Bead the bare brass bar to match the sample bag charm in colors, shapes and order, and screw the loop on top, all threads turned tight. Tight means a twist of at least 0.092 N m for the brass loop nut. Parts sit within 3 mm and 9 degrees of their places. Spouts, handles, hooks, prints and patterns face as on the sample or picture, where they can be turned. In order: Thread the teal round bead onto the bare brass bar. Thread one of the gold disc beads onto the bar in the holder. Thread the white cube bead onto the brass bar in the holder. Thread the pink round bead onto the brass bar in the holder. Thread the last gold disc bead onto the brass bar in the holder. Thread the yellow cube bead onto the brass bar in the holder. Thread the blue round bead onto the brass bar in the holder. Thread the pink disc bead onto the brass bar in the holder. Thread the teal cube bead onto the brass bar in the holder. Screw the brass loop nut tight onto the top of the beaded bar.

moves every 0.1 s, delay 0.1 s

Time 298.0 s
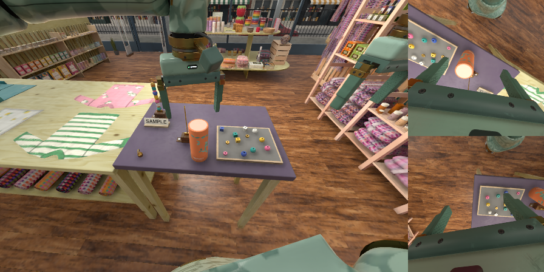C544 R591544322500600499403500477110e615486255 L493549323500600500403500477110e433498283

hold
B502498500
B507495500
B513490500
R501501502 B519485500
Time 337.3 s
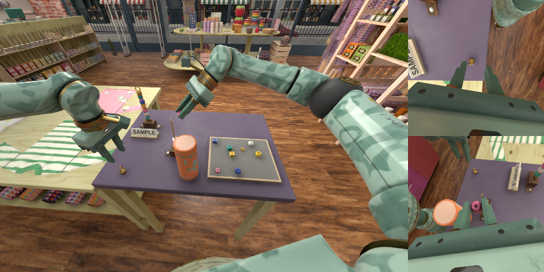C544 R477570348434571474464500593024e573539321 L428590322500600500472500404038e383522266

R501500500
R498500500
R488500500
R478500500
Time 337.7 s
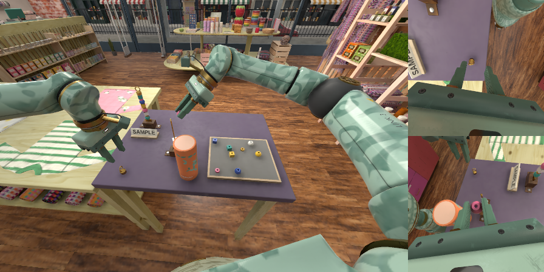C544 R477570348434571474464500593024e572539322 L427590322500600500472500404038e382522266

R477500500
R483501500
R492503499
R498504499
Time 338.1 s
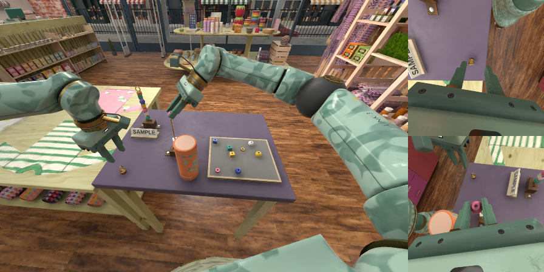C544 R468571348434571474464500593024e565539322 L428590322500600500472500404038e383522266

R500506499
R500507500
R500510499
R500513499
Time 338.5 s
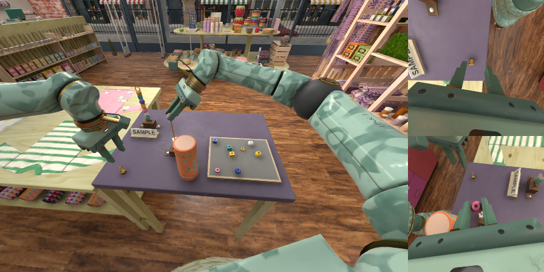C544 R468574348434571474464500593024e565541322 L428590322500600500472500404038e382522266

R500521500
R500530500
R500539500
R500542500
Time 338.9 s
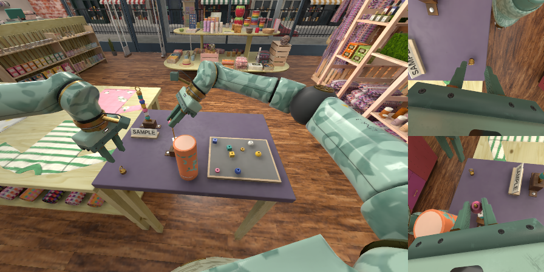C544 R468584348434571474463500593024e565547322 L428590322500600500472500404038e382522266

R501536500
R501526500
R501514499
R500505499500501500513
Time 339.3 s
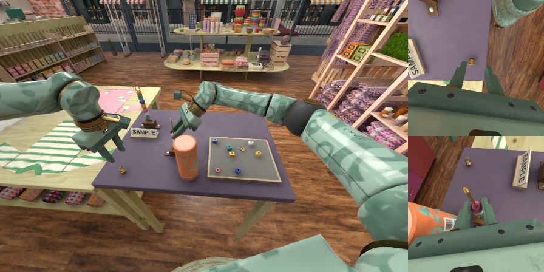C544 R468598348434571474463500593024e564553321 L428590322500600500472500404038e382522266

hold
hold
hold
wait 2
R510499504
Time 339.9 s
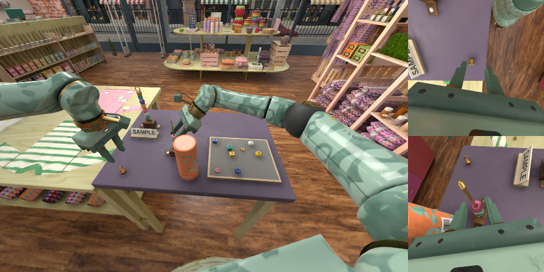C544 R468598348434571475464500593037e564554321 L428590322500600500472500404038e382522266

R521498507
R534499509
R543502508500499500497
R550506505
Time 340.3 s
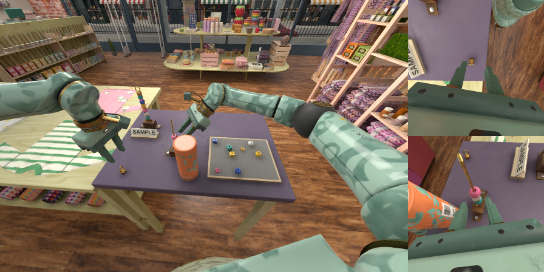C544 R481599352434571474464500593034e573553320 L428590322500600500472500404038e382522266

R552509500
R552511498500500499500
R552512497
R552512498
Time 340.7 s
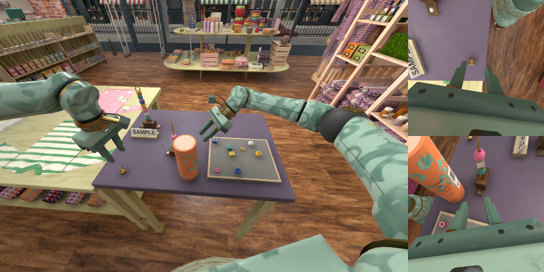C544 R503603351434571474464500593034e590554315 L427590322500600500472500404038e382522266

R553512498500500500497
R553512498
R552513498e526497484
R550514499
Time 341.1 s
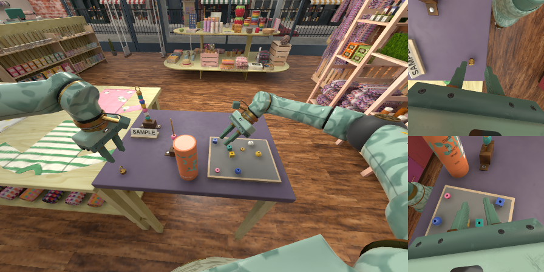C544 R525608351434571474464500593031e602554307 L427590322500600500472500404038e382522266

R545514500
R537513499
R527510499
R514505500
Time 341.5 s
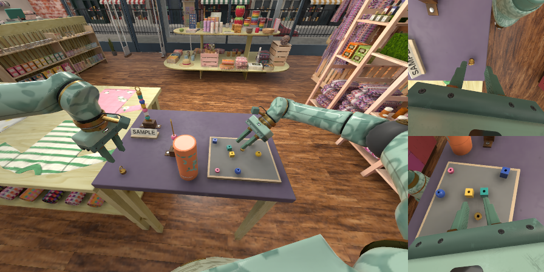C544 R541614351434570474464500593031e608555303 L427590322500600500472500404038e382522266

R504501500
hold
hold
R500506500501500500500
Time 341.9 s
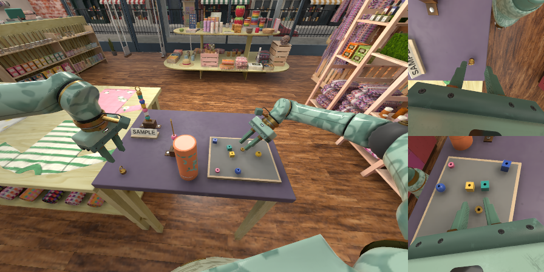C544 R542614351434570474464501593031e608555302 L428590322500600500472500404038e382522266

R500512500
R500514500
R500511500
R500507500
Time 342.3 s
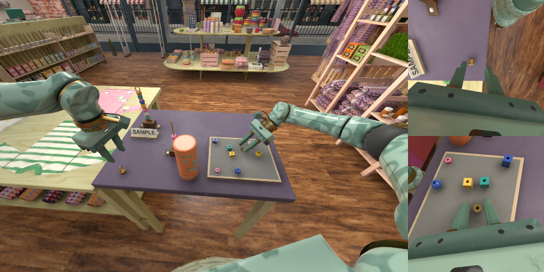C544 R542619351434571474463500593031e607557303 L428590322500600500472500404038e382522266

R500503500
hold
hold
R500500499500500500483
hold
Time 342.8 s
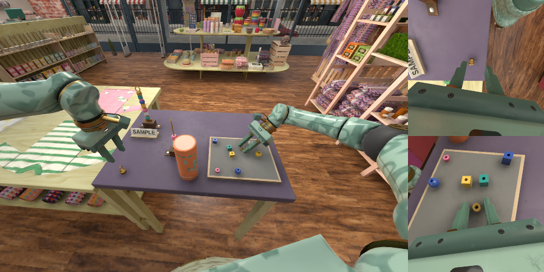C544 R542620351434571474464500593031e607557303 L428590322500600500472500404038e382522266

hold
hold
hold
R500499500500500500496
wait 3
R500488499
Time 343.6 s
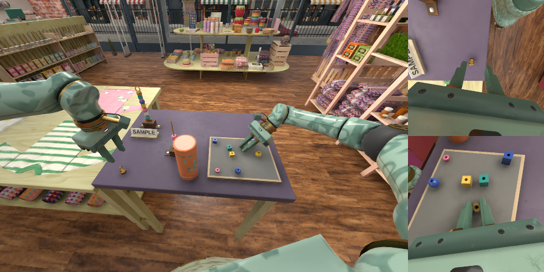C544 R542620351434571474464500593017e607557303 L428590322500600500472500404038e382522266

R499475499
R493463499
R485458498
R474459498
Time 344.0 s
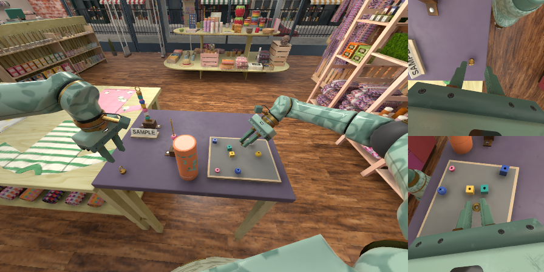C544 R539607351434571475464500593017e609552303 L427590322500600500472500404038e382522266

R464464498
R457468498
R455471498
R455472497e479490517
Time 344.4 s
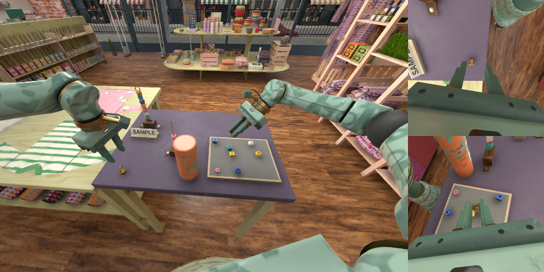C544 R522593350434571474464500593017e604549308 L428590322500600500472500404038e382522266

R455472497
R455472497
R455472497
R454473497
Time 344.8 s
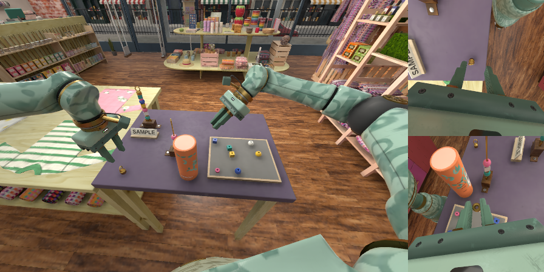C544 R503581349434571475464500593017e593544314 L428590322500600500472500404038e382522266

R454475497499500500500
R455478497
R458481497500500501500
R465487497
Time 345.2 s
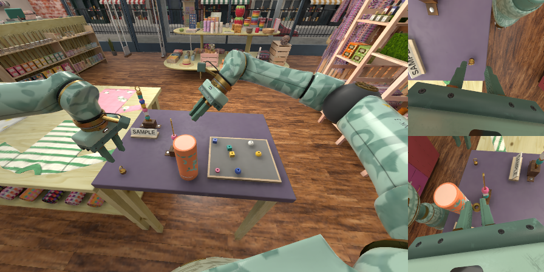C544 R485572348435571474463501593017e579540320 L428590322500600500472500404038e383522266

R474491498
R486496499
hold
hold
